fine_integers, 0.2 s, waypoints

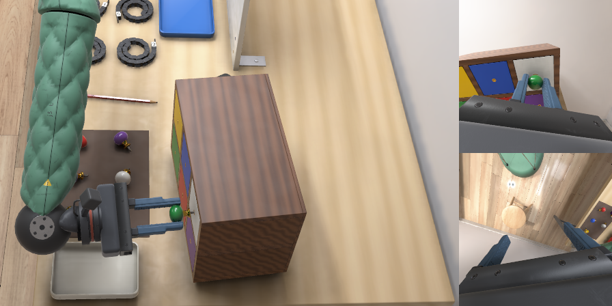R 541 47 400, 0 0 -100, 0 100 0, 110. L 986 463 165, 46 89 0, 83 -44 -34, 29. Camera 1497 41 1222, -42 43 -80, 61 79 10
54101,4737,39973,12,-31397,36,11000,98563,46255,16547,-16198,-6277,-13073,2861

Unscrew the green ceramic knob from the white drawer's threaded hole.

54123,4725,39971,-4,-31407,21,11000,98570,46290,16514,-15297,-10381,-16269,2551
